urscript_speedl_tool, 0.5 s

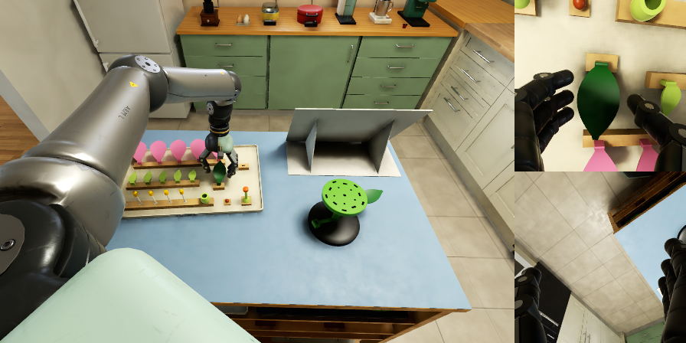R 539 233 53, 0 100 0, -83 0 55, 126, tips 0 -75 145, 23 74 147, 0 74 147, -23 74 147. L -134 652 598, -10 98 -19, -99 -11 -6, 57, tips 0 38 145, 23 -36 146, 0 -36 146, -23 -37 146. Base. Head 34 48. Camera 714, 0 74 67, 100 0 0

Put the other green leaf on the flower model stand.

speedl(in_tool([-0.001, 0.000, 0.000, 0.00, 0.00, 0.00]), a=5) # right
rq_move(0) # right
set_thumb([0.000, 0.000, 0.000]) # right
set_index([0.000, 0.000, 0.000]) # right
set_middle([0.000, 0.000, 0.000]) # right
set_ring([0.000, 0.000, 0.000]) # right
speedl(in_tool([0.000, -0.001, 0.001, 0.00, 0.00, 0.00]), a=5) # left
rq_move(162) # left
set_thumb([0.000, -0.011, 0.000]) # left
set_index([0.000, 0.011, 0.001]) # left
set_middle([0.000, 0.011, 0.000]) # left
set_ring([0.000, 0.011, 0.000]) # left
set_base([0.000, 0.000, 0.000])
set_head([0.00, 0.00])
